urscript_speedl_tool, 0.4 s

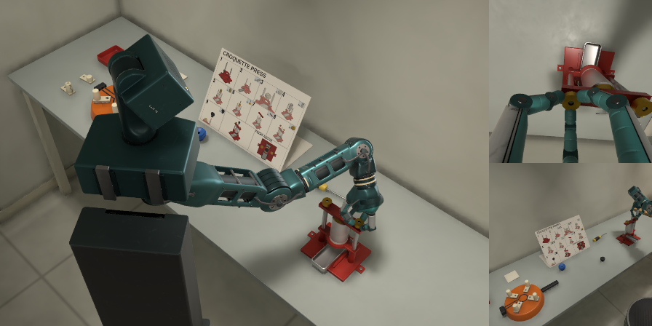R 313 1328 998, 0 100 0, -38 0 93, 21, tips 0 -19 149, 17 10 150, -16 9 150. Base. Camera 1537, -1 73 68, 100 1 0

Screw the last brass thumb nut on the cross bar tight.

speedl(in_tool([0.001, -0.001, 0.000, 0.00, 0.00, 0.45]), a=5)
rq_move(217)
set_thumb([0.000, -0.045, 0.022])
set_index([0.068, 0.038, 0.045])
set_middle([-0.068, 0.038, 0.045])
set_base([0.000, 0.000, 0.000])
